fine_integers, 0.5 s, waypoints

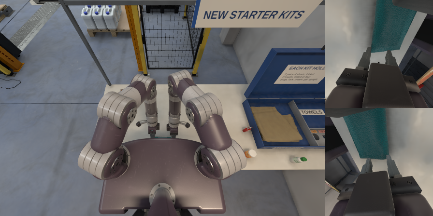R 249 -74 866, -42 0 -91, 91 -1 -42, 44. L 258 64 864, -40 0 -92, -91 1 40, 44. Base. Head 0 62. Camera 7 0 1760, 47 0 -88, 0 -100 0
24921,-7403,86601,-19919,-19814,4361,4379,25840,6441,86425,19829,-20027,-4203,4396,0,0,0,-14,10836

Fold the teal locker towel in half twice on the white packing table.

26377,-7398,86674,-19917,-19811,4361,4379,27290,6440,86477,19814,-20030,-4224,4396,-1165,-5,0,-21,10837
